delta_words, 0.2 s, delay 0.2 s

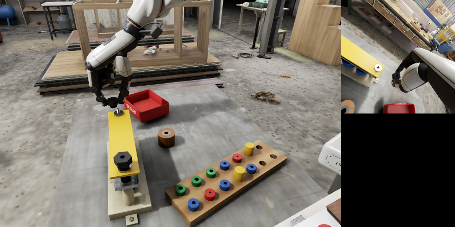R -174 306 595, -1 100 1, -96 -1 -27, 12, tips 22 44 176, 22 89 178, 10 64 89, -15 61 79, -31 59 73. Base. Camera 1284, 0 52 86, 100 1 0

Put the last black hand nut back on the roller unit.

R right 27 up 46 near 62 ccw 8 tipright 1 close 12t501512497i502489496m500500500r500501499l501500501 B500500500
